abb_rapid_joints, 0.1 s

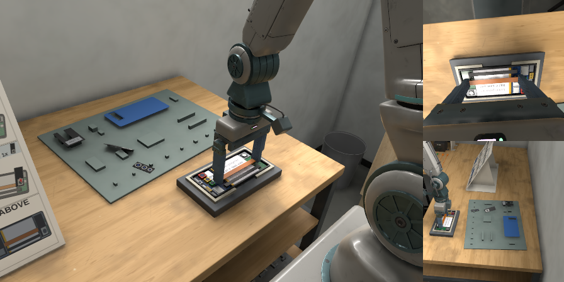R joints 11 20 1 137 -1 22 -10, 390 -62 40, 0 0 -100, -1 100 0, 103. Torso joints 528. Camera 33 378 479, 59 -58 -56, -67 -74 7
MoveAbsJ [11.4,20.0,0.9,137.3,-1.1,22.5,-10.0], vmax, fine, tool0;
g_MoveTo 102.9;
Set_torso [528.0];

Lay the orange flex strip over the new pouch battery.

MoveAbsJ [11.4,20.6,0.8,137.3,-1.1,21.8,-10.0], vmax, fine, tool0;
g_MoveTo 100.0;
